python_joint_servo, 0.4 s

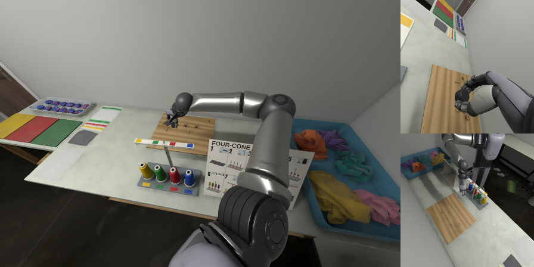R joints 133 72 41 107 75 49 -136, 528 -301 249, 1 1 -100, 100 -7 1, 24, tips 13 21 104, 20 57 105, 5 58 105, -9 36 47. Torso joints 824. Base. Head -45 49. Camera 105 -58 714, 46 -47 -75, -71 -70 0
arm.servo_j([2.326, 1.250, 0.712, 1.863, 1.300, 0.863, -2.366])
arm.gripper.move(0.024)
arm.move_thumb(0.013, 0.021, 0.104)
arm.move_index(0.020, 0.057, 0.105)
arm.move_middle(0.005, 0.058, 0.105)
arm.move_ring(-0.009, 0.036, 0.047)
torso.move(0.824)
base.move(0.000, 0.000, 0.000)
head.move(-0.791, 0.849)

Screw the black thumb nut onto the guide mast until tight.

arm.servo_j([2.441, 1.328, 0.831, 2.097, 1.449, 1.006, -2.564])
arm.gripper.move(0.009)
arm.move_thumb(0.014, 0.033, 0.101)
arm.move_index(0.019, 0.051, 0.104)
arm.move_middle(0.005, 0.054, 0.103)
